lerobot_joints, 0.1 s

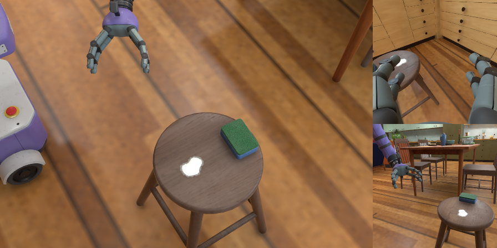R joints 19 47 -5 112 -73 74 -110, 349 -377 609, -51 -81 -30, -84 55 -5, 118, tips 18 -67 147, 18 67 147, -18 67 147, -18 -67 147. Torso joints 203. Camera 101 -1059 1504, 29 43 -86, 85 -53 2
{"j1.pos": 18.7, "j2.pos": 46.9, "j3.pos": -5.1, "j4.pos": 111.6, "j5.pos": -72.5, "j6.pos": 73.9, "j7.pos": -109.6, "grip.pos": 93, "thumb_x.pos": 18.4, "thumb_y.pos": -66.7, "thumb_z.pos": 147.1, "index_x.pos": 18.4, "index_y.pos": 67.0, "index_z.pos": 147.2, "middle_x.pos": -18.4, "middle_y.pos": 67.0, "middle_z.pos": 147.2, "ring_x.pos": -18.4, "ring_y.pos": -67.0, "ring_z.pos": 147.2, "t1.pos": 202.8}

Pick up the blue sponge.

{"j1.pos": 20.7, "j2.pos": 42.6, "j3.pos": -4.8, "j4.pos": 115.6, "j5.pos": -79.4, "j6.pos": 65.7, "j7.pos": -109.9, "grip.pos": 84, "thumb_x.pos": 18.4, "thumb_y.pos": -66.7, "thumb_z.pos": 146.1, "index_x.pos": 18.4, "index_y.pos": 65.0, "index_z.pos": 146.2, "middle_x.pos": -18.4, "middle_y.pos": 65.0, "middle_z.pos": 146.2, "ring_x.pos": -18.4, "ring_y.pos": -65.0, "ring_z.pos": 146.2, "t1.pos": 202.8}
